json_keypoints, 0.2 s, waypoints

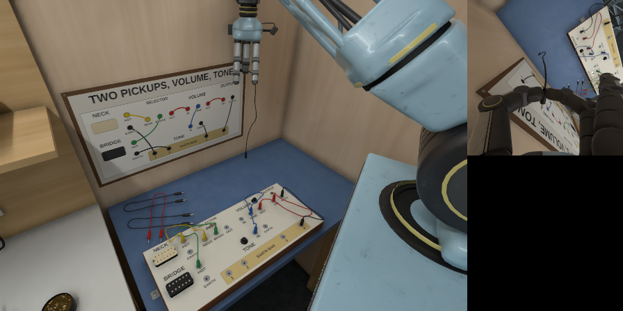R 642 -443 445, -2 4 -100, -53 85 4, 2, tips 0 -15 157, 30 108 170, 0 10 159, -30 95 177. Base. Camera 182 341 724, 44 -68 -59, -84 -55 2
{"arm": {"points": [643.9, -448.0, 565.1, 647.8, -452.2, 444.8, 636.2, -433.6, 445.7], "thumb": [0.0, -14.8, 156.6], "index": [30.3, 107.9, 170.3], "middle": [0.0, 10.4, 159.0], "ring": [-30.3, 94.7, 176.5]}, "base": [0.0, 0.0, 0.000]}

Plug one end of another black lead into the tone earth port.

{"arm": {"points": [644.2, -450.2, 577.9, 646.8, -453.1, 457.6, 635.7, -436.5, 458.6], "thumb": [0.0, 1.1, 146.5], "index": [30.3, 108.4, 169.9], "middle": [0.0, -14.5, 141.8], "ring": [-30.3, 94.4, 176.7]}}
